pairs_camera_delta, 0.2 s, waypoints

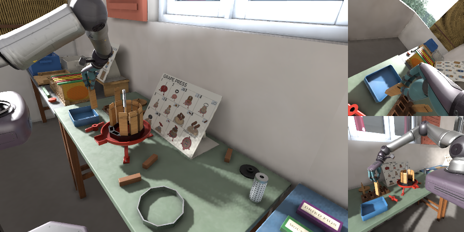R -438 -154 1059, -7 85 52, -86 -32 41, 2, tips 15 37 124, 24 53 125, 6 54 125, -9 41 57, -21 41 52. Base. Camera 569, 5 -89 -46

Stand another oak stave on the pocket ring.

position x=+1 y=+26 z=-83 rotation rx=+2.2 ry=-12.3 rz=-6.5 grip=-2 thumb thumb_x=+2 thumb_y=+21 thumb_z=-8 index index_x=-3 index_y=-11 index_z=-5 middle middle_x=-1 middle_y=-10 middle_z=-4 ring ring_x=+0 ring_y=+0 ring_z=+0 little little_x=+0 little_y=+0 little_z=+0 | base forward=+0 left=+0 turn_left=+0.0
